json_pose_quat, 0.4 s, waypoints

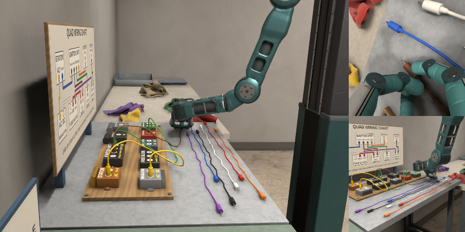R 370 -335 905, -10 -70 -70, 9 70 -71, 15, tips 0 15 130, 14 8 152, -14 8 152. Base. Camera 551 1150 1310, -10 -97 -24, -100 9 3
{"arm": {"position": [0.370, -0.335, 0.905], "rotation": [0.026, -0.062, -0.921, 0.383], "gripper": 0.015, "thumb": [0.000, 0.015, 0.130], "index": [0.014, 0.008, 0.152], "middle": [-0.014, 0.008, 0.152]}, "base": [0.000, 0.000, 0.000]}

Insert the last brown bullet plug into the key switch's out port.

{"arm": {"position": [0.370, -0.335, 0.897], "rotation": [0.026, -0.062, -0.921, 0.384], "thumb": [0.000, 0.015, 0.132]}}
